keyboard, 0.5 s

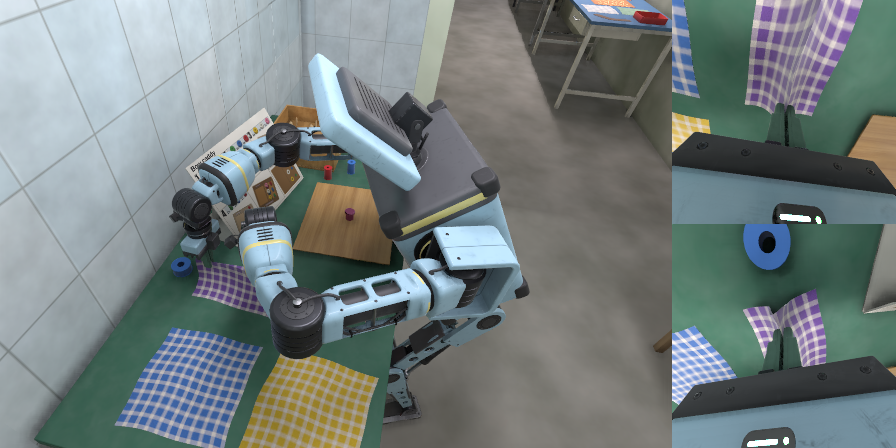R -333 834 722, 1 100 -1, 29 1 96, 2. L -159 833 669, -1 100 0, 28 1 96, 2. Base. Camera 912, 2 68 73, 100 -3 0

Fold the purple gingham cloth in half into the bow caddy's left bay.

R> d2 r59 s3 k1 x2 L> d2 r59 w3 k1 q1 x2
